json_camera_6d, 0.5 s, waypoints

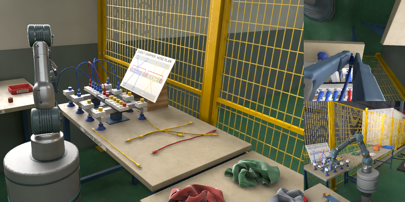R -615 -69 1945, 13 84 53, -40 -44 80, 12. Base. Camera 1599, 4 -94 -34
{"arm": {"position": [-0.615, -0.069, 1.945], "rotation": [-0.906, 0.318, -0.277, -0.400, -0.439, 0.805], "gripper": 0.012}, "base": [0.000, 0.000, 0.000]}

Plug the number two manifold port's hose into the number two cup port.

{"arm": {"position": [-0.546, -0.140, 1.968], "rotation": [-0.929, 0.355, -0.100, -0.239, -0.372, 0.897], "gripper": 0.000}, "base": [0.000, 0.000, 0.000]}
